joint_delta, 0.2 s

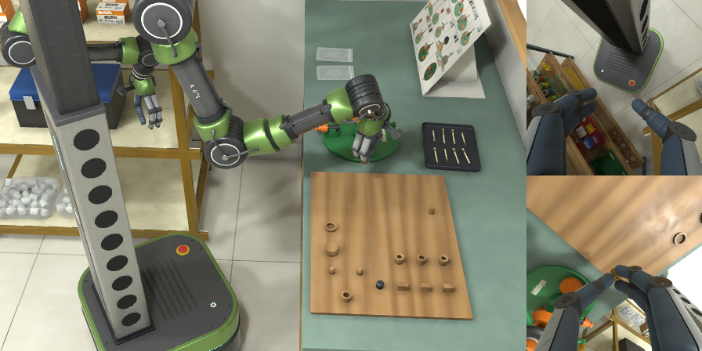R joints 27 11 108 29 -93 140, 513 -379 978, -6 3 -100, -92 -38 4, 0, tips 0 -9 145, 12 9 146, -12 7 146. L joints -6 -48 128 -15 -95 -73, 116 189 827, -9 -39 -92, -24 90 -36, 49, tips 0 34 146, 12 -32 146, -12 -33 147. Torso joints 692. Base. Camera -291 -1390 2118, 33 64 -69, 89 -46 -1

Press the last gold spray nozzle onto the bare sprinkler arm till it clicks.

R429576419522491480500t500504498i500496498m500497499 L500500500500500499501t500500500i500500500m500499500 B500500500
